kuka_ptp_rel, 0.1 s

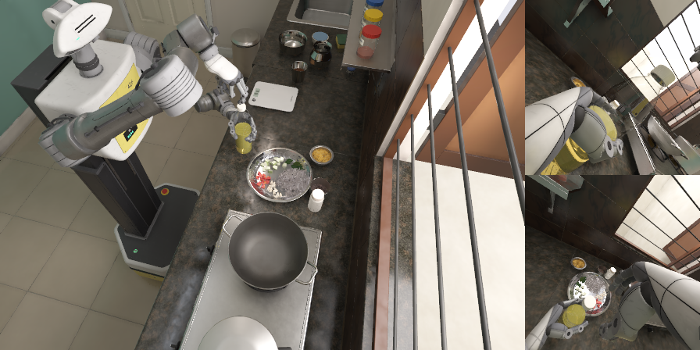R joints 123 20 -78 119 93 -99 141, 431 154 344, 0 0 -100, 95 -32 0, 62, tips 12 12 134, 26 90 135, 6 90 135, -10 43 72. L joints -16 32 -19 140 34 -27 79, 461 144 147, 25 -96 -10, -97 -25 1, 41, tips 15 -25 132, 25 -97 138, 7 -68 135, -11 -80 131. Torso joints 744. Camera 731 -633 1094, -13 54 -83, 97 24 1

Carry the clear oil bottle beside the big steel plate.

R: PTP_REL {A1 -0.48, A2 -0.62, A3 -0.65, A4 -0.49, A5 -0.84, A6 0.30, A7 0.01}
R: GRIP(53.2)
R: SET_index({index_x 0.0, index_y -1.0, index_z 0.0})
R: SET_middle({middle_x 0.0, middle_y -1.0, middle_z 0.0})
L: PTP_REL {A1 -0.34, A2 -0.12, A3 -0.35, A4 -0.78, A5 -0.05, A6 1.03, A7 -0.79}
L: GRIP(25.9)
L: SET_ring({ring_x 0.0, ring_y -2.1, ring_z 0.0})
